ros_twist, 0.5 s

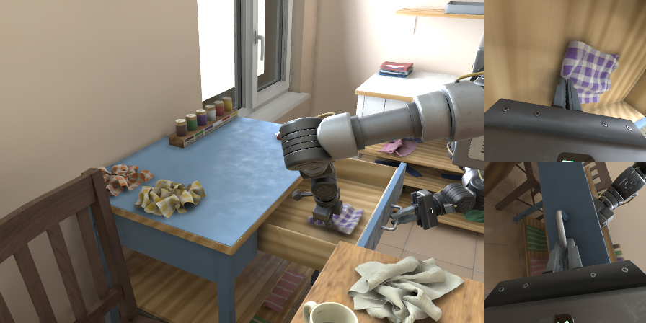R 255 -7 666, 74 62 -26, 33 0 94, 11. L 436 82 648, 0 -42 -91, 0 -91 42, 3. Base. Camera 112 1179 1385, 45 -78 -43, -87 -50 -1

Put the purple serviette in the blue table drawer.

right_twist: {linear: {x: 0.000, y: 0.000, z: 0.000}, angular: {x: 0.00, y: 0.00, z: 0.00}}
right_gripper: {position: 0.000}
left_twist: {linear: {x: -0.002, y: 0.003, z: -0.002}, angular: {x: 0.01, y: 0.00, z: 0.00}}
left_gripper: {position: 0.026}
cmd_vel: {linear: {x: 0.000, y: 0.000}, angular: {z: 0.000}}
